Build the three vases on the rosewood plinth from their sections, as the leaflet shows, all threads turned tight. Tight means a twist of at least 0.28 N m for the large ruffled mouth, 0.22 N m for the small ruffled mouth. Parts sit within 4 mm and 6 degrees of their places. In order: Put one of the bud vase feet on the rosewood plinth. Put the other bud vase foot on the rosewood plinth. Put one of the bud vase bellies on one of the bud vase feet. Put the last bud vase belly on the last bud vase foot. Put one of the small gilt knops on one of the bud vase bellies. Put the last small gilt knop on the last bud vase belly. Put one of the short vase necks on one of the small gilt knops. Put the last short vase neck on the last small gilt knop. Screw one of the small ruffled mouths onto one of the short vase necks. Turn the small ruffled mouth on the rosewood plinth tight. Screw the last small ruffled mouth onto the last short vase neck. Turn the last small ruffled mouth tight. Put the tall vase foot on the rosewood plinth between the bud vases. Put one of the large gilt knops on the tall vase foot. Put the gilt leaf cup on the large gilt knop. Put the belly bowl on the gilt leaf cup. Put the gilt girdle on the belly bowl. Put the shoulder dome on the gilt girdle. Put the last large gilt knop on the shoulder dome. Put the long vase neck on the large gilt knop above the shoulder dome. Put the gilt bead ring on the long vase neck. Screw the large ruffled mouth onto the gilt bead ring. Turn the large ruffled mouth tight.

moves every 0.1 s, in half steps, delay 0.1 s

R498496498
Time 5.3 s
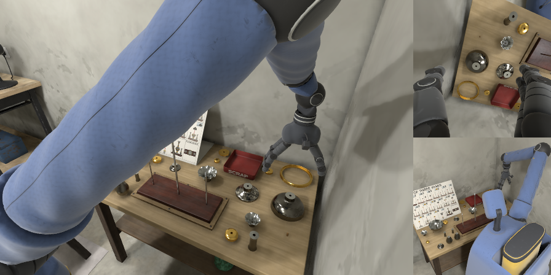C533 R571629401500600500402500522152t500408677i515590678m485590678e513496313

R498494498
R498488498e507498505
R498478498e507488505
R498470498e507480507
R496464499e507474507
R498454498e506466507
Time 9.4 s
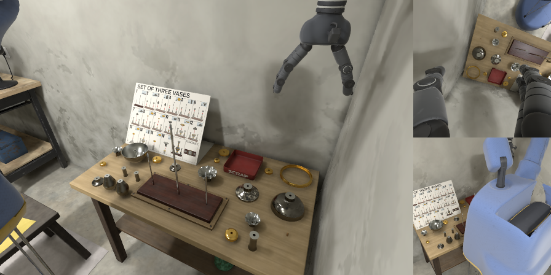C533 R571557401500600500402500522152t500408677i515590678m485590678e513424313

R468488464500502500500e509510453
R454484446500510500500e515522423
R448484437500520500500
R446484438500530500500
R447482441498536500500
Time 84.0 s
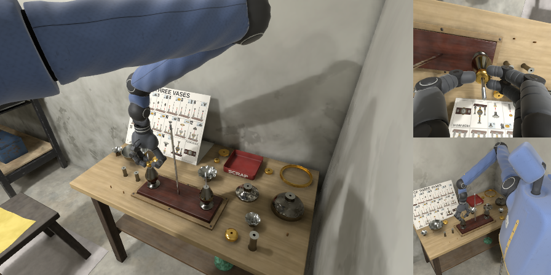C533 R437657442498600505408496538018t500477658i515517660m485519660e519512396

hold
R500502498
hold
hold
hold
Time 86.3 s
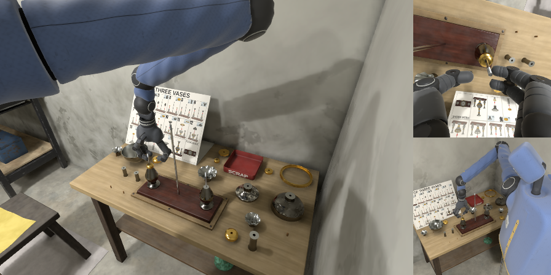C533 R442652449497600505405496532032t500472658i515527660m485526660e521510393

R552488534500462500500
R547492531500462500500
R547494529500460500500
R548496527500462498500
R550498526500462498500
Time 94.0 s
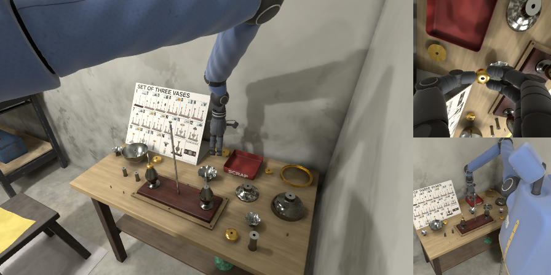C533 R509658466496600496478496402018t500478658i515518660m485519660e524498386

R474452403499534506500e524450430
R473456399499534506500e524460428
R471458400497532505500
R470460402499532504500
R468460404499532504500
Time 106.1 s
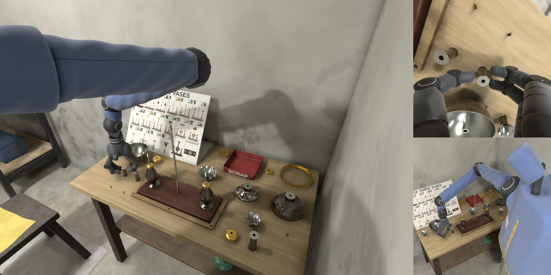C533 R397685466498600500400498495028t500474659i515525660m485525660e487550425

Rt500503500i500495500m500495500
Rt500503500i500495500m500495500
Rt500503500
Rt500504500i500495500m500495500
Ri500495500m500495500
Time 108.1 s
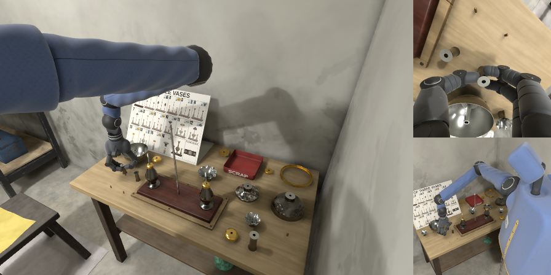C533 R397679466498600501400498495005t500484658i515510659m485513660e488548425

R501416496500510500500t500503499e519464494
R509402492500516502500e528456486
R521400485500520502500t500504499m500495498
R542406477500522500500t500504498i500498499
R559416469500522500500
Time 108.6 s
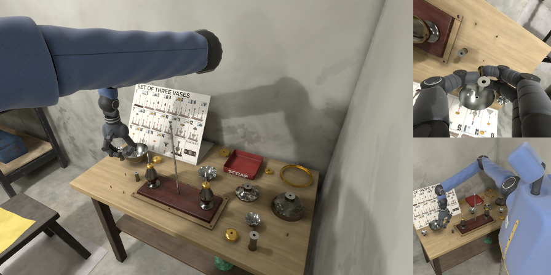C533 R400656464497600502400496508004t500485658i515510659m485513660e495537421

R570428461500522502500t500504498m500494497
R577434458500524502500i500498500
R583442456498524500500
R583446456498522500500
R577452460500518502500
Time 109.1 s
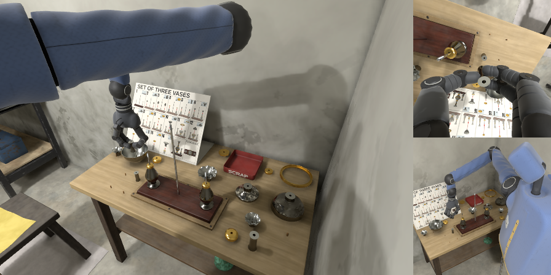C533 R420639454497600504404496529003t500485658i515509659m485513660e512520406

R568458462500514502500e547442429
R557464468500510500500e535458442
R546470474500506500500e528468449
R531480483
R518488488
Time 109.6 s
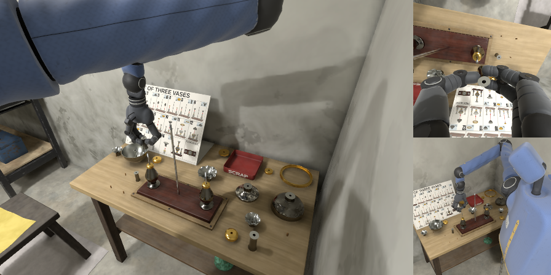C533 R435631446496600505408495538003t500485658i515509659m485513660e523506389

R509492494
hold
R501496496
hold
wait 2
R496504489502500500500
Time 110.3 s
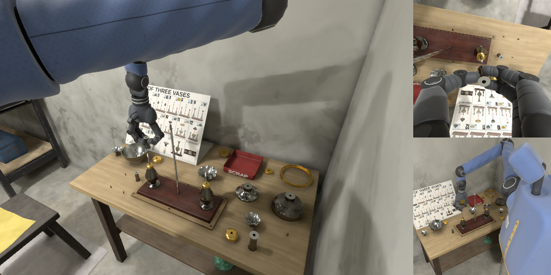C533 R438629445496600505408495538003t500485658i515509659m485513660e525504386

R494510481
R496514480504500501500
R498512488504500501500
R498510492
R499508496
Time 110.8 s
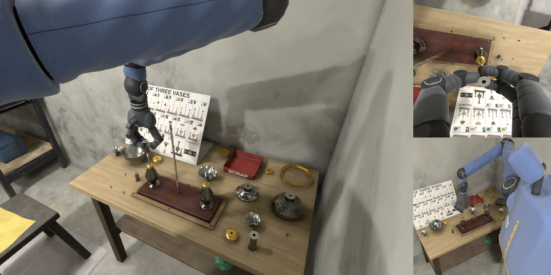C533 R437632442496600507408494538003t500485658i515509659m485513660e525504385

R500508498
R500508498
R499506496
R499504496
R500502498
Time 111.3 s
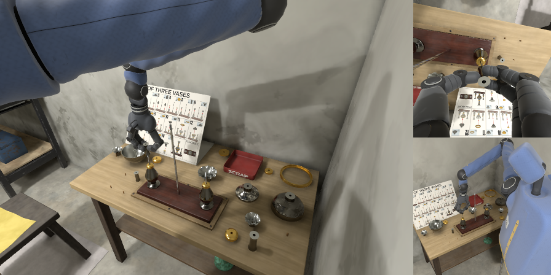C533 R437636442496600507408494538003t500485658i515509659m485513660e525504386

R498500498
Ri500500501m500493496
hold
hold
R500516498
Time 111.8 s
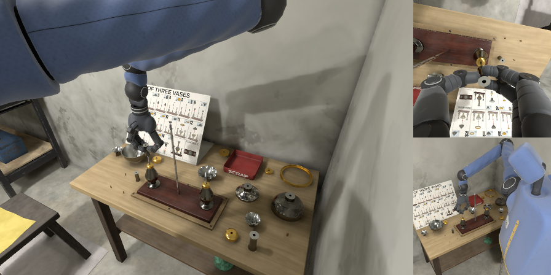C533 R437636442496600507408494538003t500485658i515509660m485513660e524504386

R502534498
R502548498
R501548496
R499538496
R499522496
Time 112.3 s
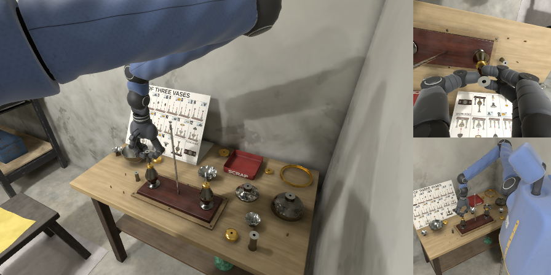C533 R437646442496600507408494538003t500485658i515509660m485513660e523507390

R499510496
hold
hold
hold
Rt500502499m500497498
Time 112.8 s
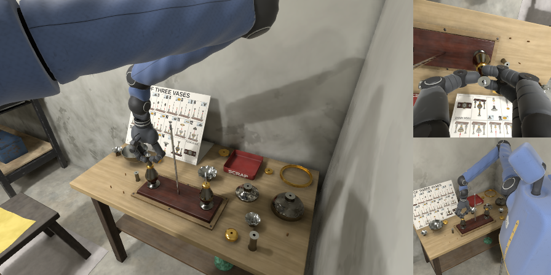C533 R437650442496600507408493538003t500485658i515509660m485513660e522508391

Rt500499500m500499500
Rt500498500i500502500m500501500
Rt500497500i500503500m500503500
Rt500496500i500505500m500504500
Rt500493500i500513500m500508500
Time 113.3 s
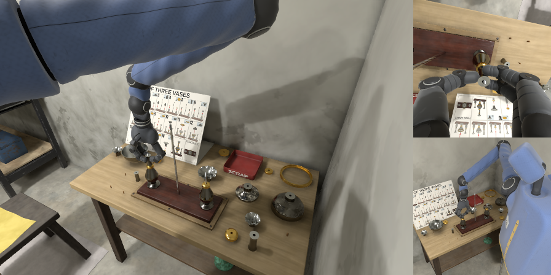C533 R437649442496600507408493538007t500483658i515510660m485514660e522508391

Rt500492500i500517500m500512499
Ri500515500
Ri500506500m500504500
Ri500499500
hold
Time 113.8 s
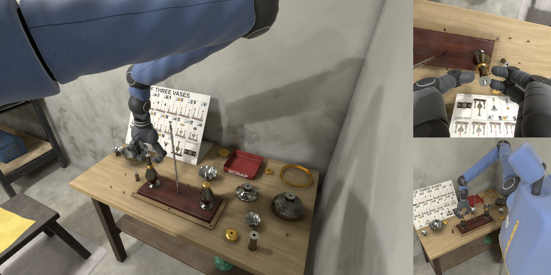C533 R437649442496600507408493538030t500474658i515527660m485526660e522508391

Rm500499500
Rm500499500
hold
hold
R500480498
R498462502
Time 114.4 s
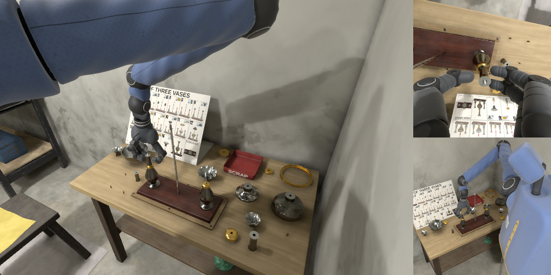C533 R437649442496600507408494538028t500473658i515524660m485525660e522508391

R497460527500494500500
R498476551500484498500
R496500570498476498500
R494524573498470498500
R487538568498466498500
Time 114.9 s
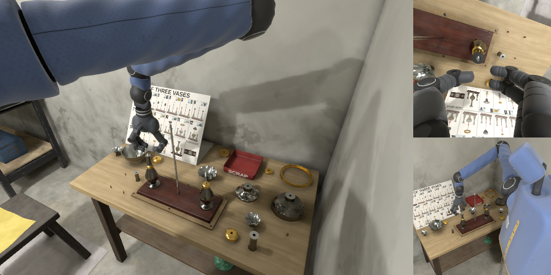C533 R436644454495600505403494525028t500473658i515524660m485525660e521509393

R477544556498464498500
R462546532500464498500
R447548509499466496500
R440546486499466496500
R439542472500466498500
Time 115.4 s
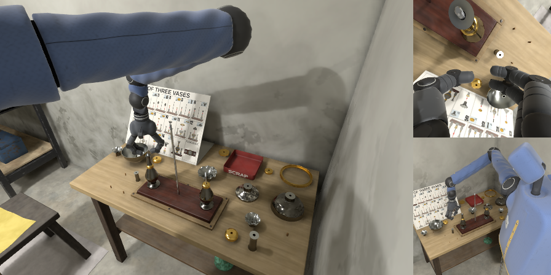C533 R427658464496600501400496493028t500473658i515524660m485525660e512522406

R444544465500468498500
R450546467500474498500
R465546477500482498500e473528526
R481542486
R491530494502496500500
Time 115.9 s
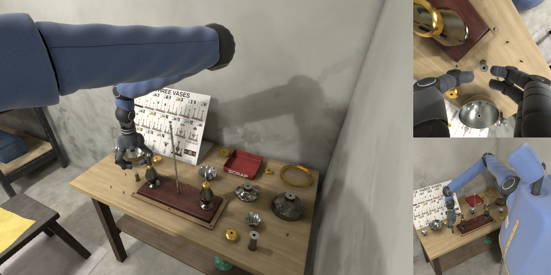C533 R415670457498600499405497470028t500473658i515524660m485525660e503533415

R499520494
R502508498
hold
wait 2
R499498496
hold
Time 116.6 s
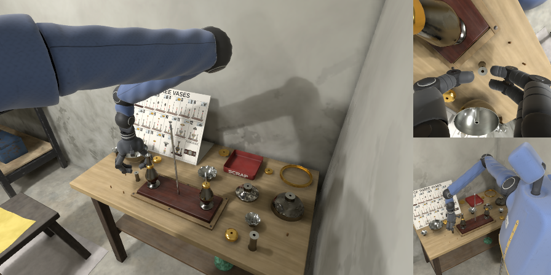C533 R414675457498600500405498469028t500473658i515524660m485525660e501535416

hold
hold
R500510498
R500524498
R500536498
R500536498
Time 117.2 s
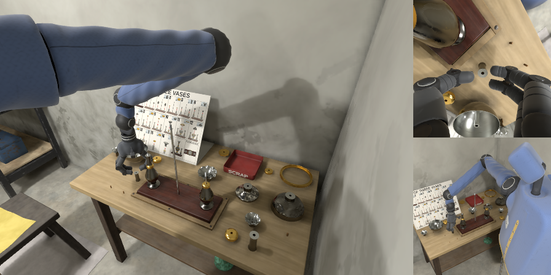C533 R415677457498600500405498469028t500473658i515524660m485525660e501536417

R500528498
R499516496
R499506496
R498500498
R498498498
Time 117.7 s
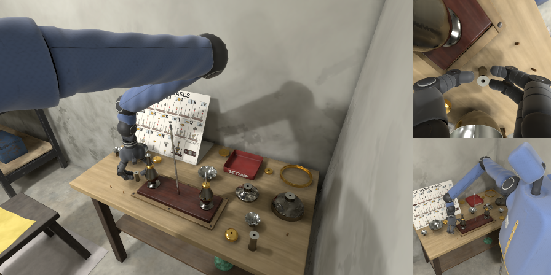C533 R415685457498600499405498469028t500473658i515524660m485525660e499539418

R500498498
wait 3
Rt500505500i500495500m500495500
hold
Ri500495500m500495500
Rt500503500i500495500m500495500
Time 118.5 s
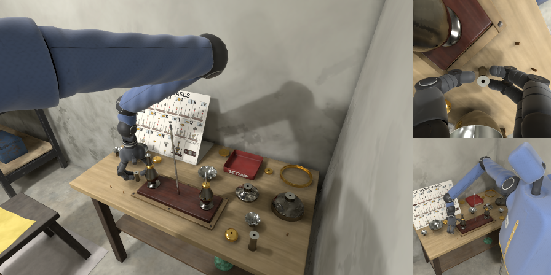C533 R414685457498600500405498469022t500477658i515521660m485521660e499539418

Ri500495500m500495500
Rt500503500i500495500m500495500
Rt500503500i500495500m500495500
Rt500504500i500495500m500495500
Rt500499500i500495500m500500499
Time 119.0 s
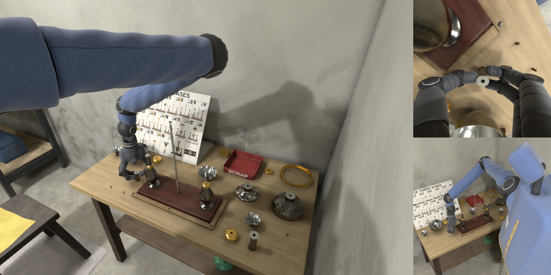C533 R415685457498600500405498469011t500481658i515514660m485515660e499539418

Ri500495500m500501499
Ri500495500
Rt500503499i500500499m500497499
Rt500505498i500500498m500495499
Rt500504499i500501499m500496499
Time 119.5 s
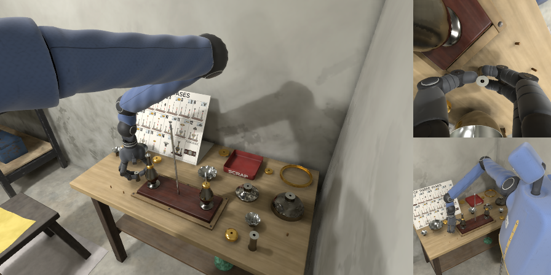C533 R415685457498600500405498469009t500480658i515508660m485515660e499539418

hold
hold
R500486498t500503499i500499500m500496499
R500474498
R500460498
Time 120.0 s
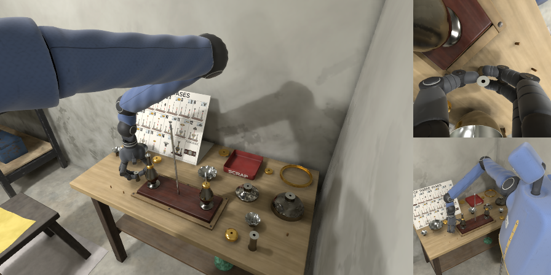C533 R415684457498600500405498469006t500482658i515509659m485513660e499539418

R502448498t500503499
R518436500
R540428504t500504499i500498500
R567432509498502500500i500498499m500496498
R586440513498504500500
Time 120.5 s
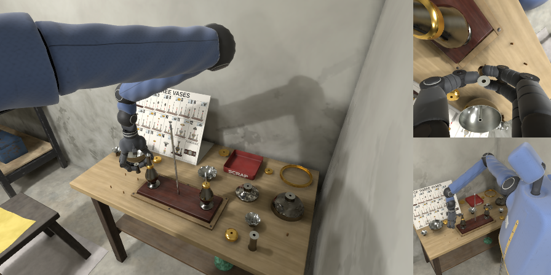C533 R419671457498600500405498469004t500484658i515509659m485513660e505531413

R598448510500510500500t500504498i500497499m500495498
R602450508500518500500t500503498i500498499m500496498
R600452502500526500500
R601452496500530498500t500502499
R600454490500530498500
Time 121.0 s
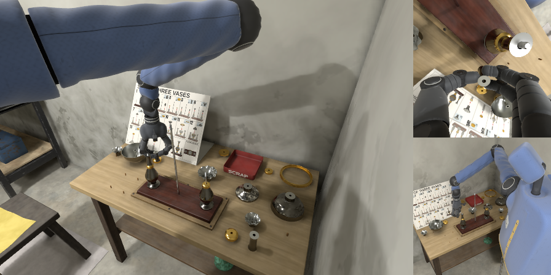C533 R441658460497600500402497479004t500484658i515508659m485513660e517515399

R601454485500530498500e535450440
R602454479500530498500e534452436
R599454474500532498500e531448434
R592456463500532500500e529444431
R587458447500530498500e528448427
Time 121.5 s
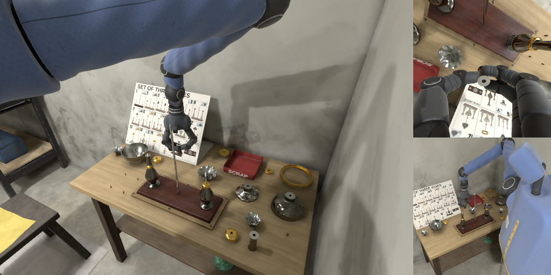C533 R471645456499600500401499510004t500484658i515508659m485512660e526500382

R580458431500530498500
R567460421500528498500
R557462411500522500500
R546464405500514500500e516450411
R536468407500508500500
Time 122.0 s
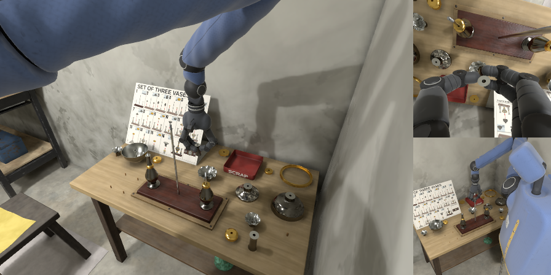C533 R491636438500600501406500535004t500484658i515508659m485512660e533484360

R525476415
R518482429
R511484445
R506488462
R503492477
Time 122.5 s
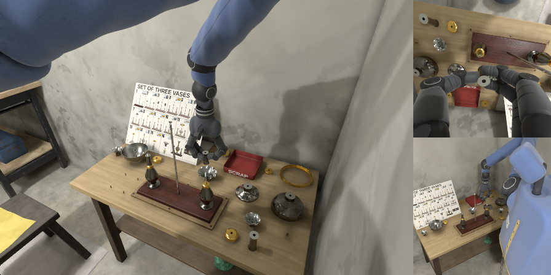C533 R497630418500600501408500538004t500484658i515508659m485512660e534473341

R500496490
R499496496
hold
hold
R498498498
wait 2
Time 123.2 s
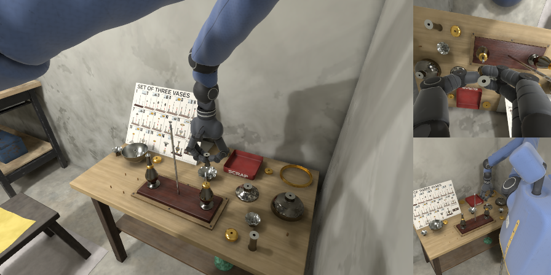C533 R498629414500600501408500538004t500484658i515508659m485512660e534472338

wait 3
R496498501
hold
hold
R498496500
hold
R498498498e504512501
R496504489503500504500
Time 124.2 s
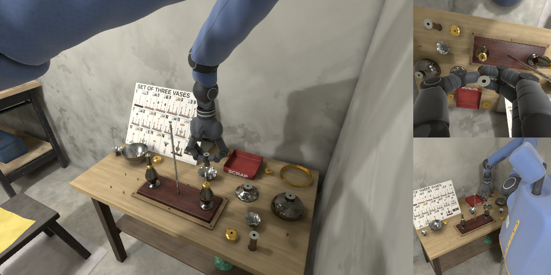C533 R498629415500600501408500538004t500484658i515508659m485512660e534472339

R492510481503500505500
R494514479503500505500
R493514487503500505500
R497512495
R498510498
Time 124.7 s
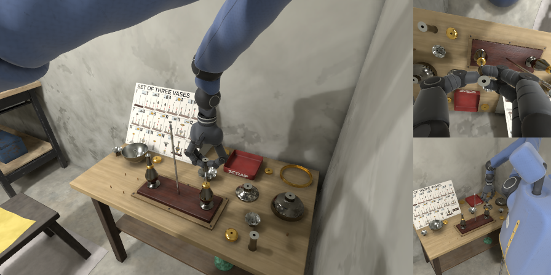C533 R497633411496600503408495538004t500484658i515508659m485512660e535473335

R498508498
R498508498
R498506498
R498504500
R498502500
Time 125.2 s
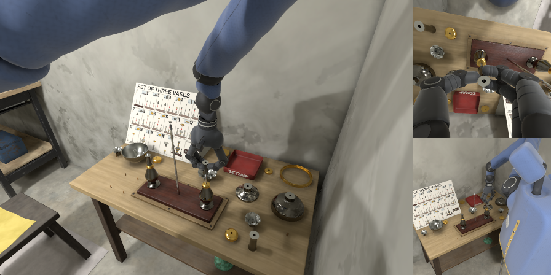C533 R497636411495600503408494538004t500484658i515508659m485512660e535475336

R498502498
hold
hold
hold
R498514500
R498534500
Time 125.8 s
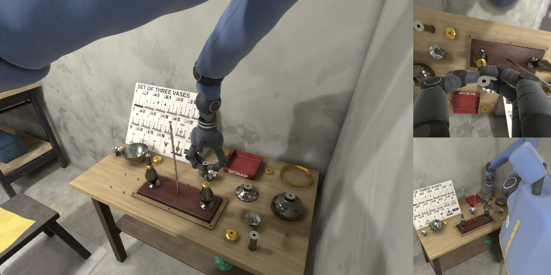C533 R497636411495600503408494538004t500484658i515508659m485512660e536475336

R498548500
R498550500e504536532
R498538498t500504498i500498499m500495498
R498522498i500497499
R498508498t500505498
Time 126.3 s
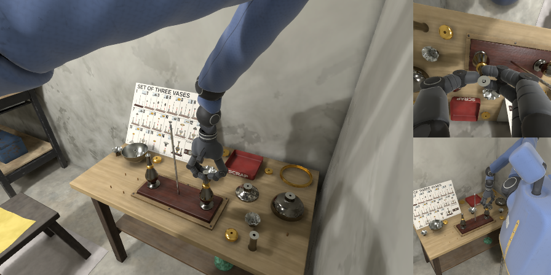C533 R497648412495600503408494538004t500484658i515508659m485512660e536481343

R498502498t500503499i500498499m500496498
hold
hold
hold
Rt500502499i500499500m500498499
Rt500500499i500499500m500499500
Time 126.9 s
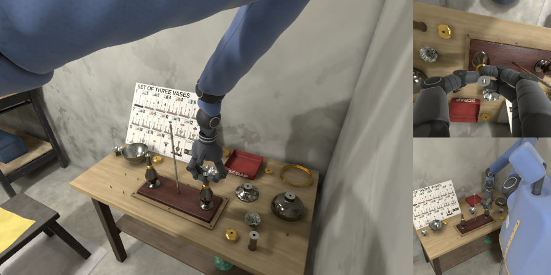C533 R497650411495600503408494538003t500484658i515508659m485512660e536482344

Rt500498500i500502500m500502500
Rt500497500i500503500m500503500
Rt500496500i500505500m500504500
Rt500493500i500512500m500509499
Rt500492500i500517500m500513499
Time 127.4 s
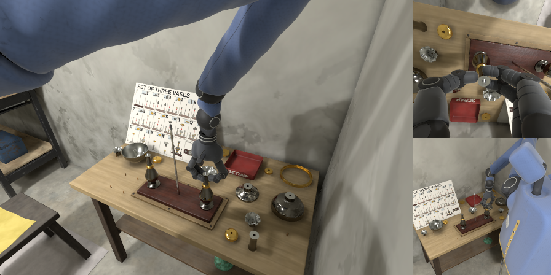C533 R497649411495600503408494538009t500481658i515511659m485515661e536482344

Rt500495500m500510499
Ri500506500m500504500
hold
hold
Rm500499500
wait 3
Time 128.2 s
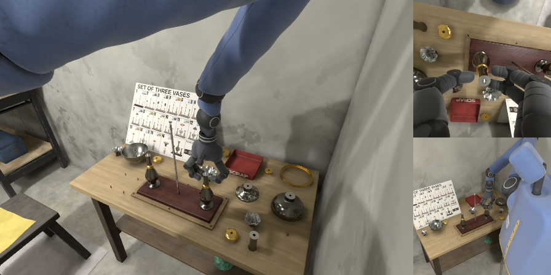C533 R497649411495600503408494538029t500474658i515525659m485525660e536482344

R490494480500498500500t500491500i500508500m500509500
R482492461500496500500t500487507i500517512m500517512
R480490451500488500500t500484513i500517514m500517514
R483492455500478500500t500489513
R486494460500470500500i500504505m500504505e500492490
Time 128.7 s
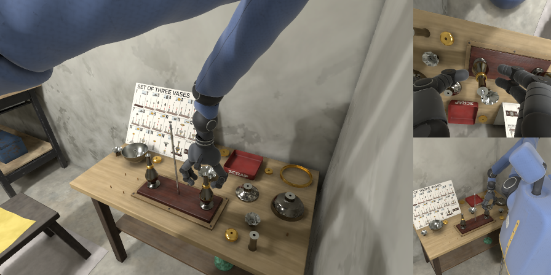C533 R494648404495600503406494532060t500459668i515542671m485542672e536480341

R493496465500464500500t500496504e500494490
R497498468500460500500t500497502e497492496
R500498471498462500500t500500499e496492503
R503500475500462500500t500501499e497492505
R507502476500462500500t500501499e497494505
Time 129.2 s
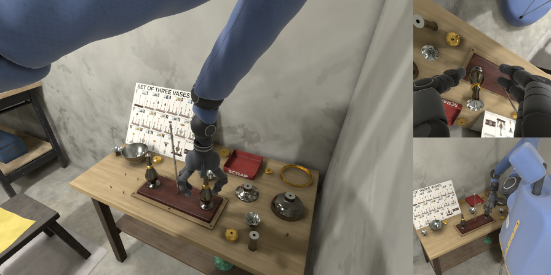C533 R493648395494600501400494499067t500454673i515544674m485544675e536476338

R512502477500460498500e497494505
R515502483500460498500e497496505
R518504486500462500500
R520506488500462500500
R520506490500462500500
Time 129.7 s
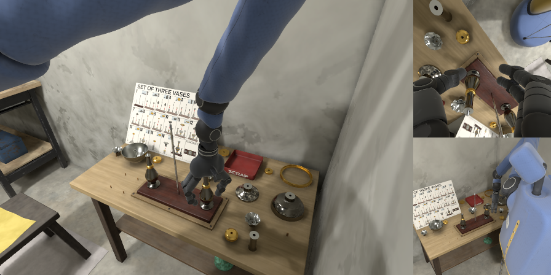C533 R497650390495600499407495464066t500455673i515544674m485544675e535473338

R521506494500462500500
R522506496500462498500
R522506496500462498500e499504515
R522506498500460500500e500506512
R522506499502460500500
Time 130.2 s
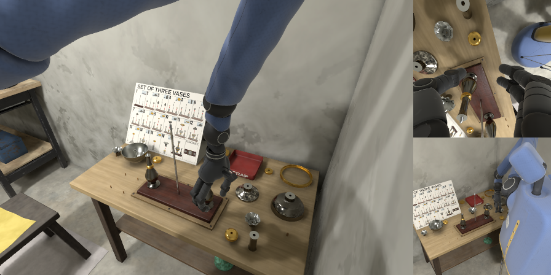C533 R503652389496600497423495436066t500455673i515544674m485544675e533472341

R522506499502462500500
R522506499500462500500
R523506501500462498500
R521506502500462498500
R521506502502462500500e499508515
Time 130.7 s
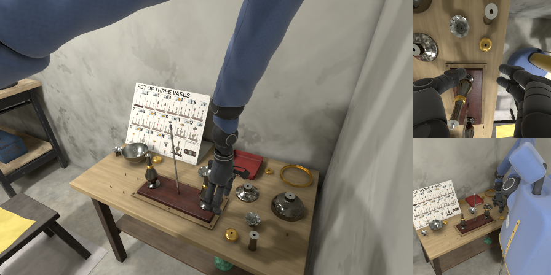C533 R510654389497600496454495411066t500455673i515544674m485544675e532470345

R523506501502460500500e499508515
R523506501500460500500e498506519
R521506502500462500500
R521506504502462500500
R523506503502462498500
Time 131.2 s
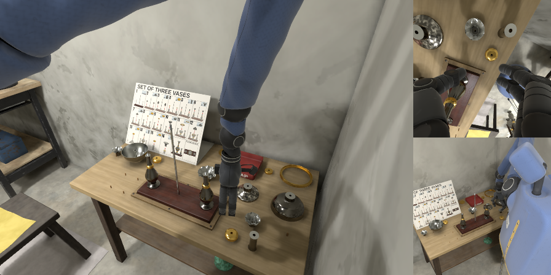C533 R516657390498600496485496401066t500455673i515544674m485544675e531470348

R521506504500462498500
R521506504500462500500
R523506501502462500500e499510516
R521506502502460500500e499510516
R521506502500460500500e498510521
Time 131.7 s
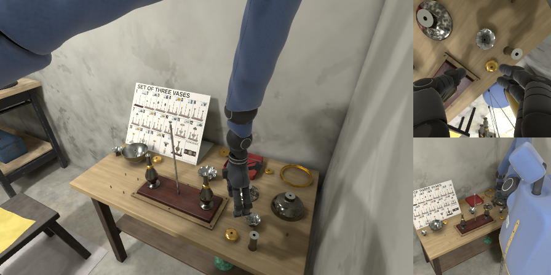C533 R523659391500600496524496403066t500455673i515544674m485544675e530470353

R521506502500462500500
R521506502502462500500
R523508501502462500500
R523508503500462500500
R521508502500462500500
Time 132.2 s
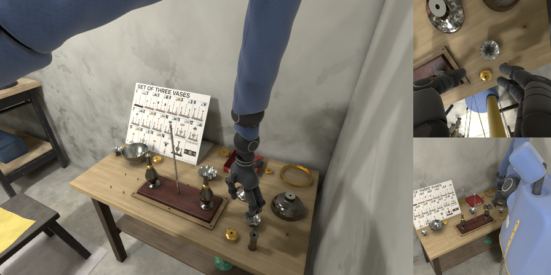C533 R529662392501600497557497418066t500455673i515544674m485544675e529470357

R519510502500462500500e499518523
R523512501502462500500
R525514503502464500500
R525518501500466500500
R523528503500472500500
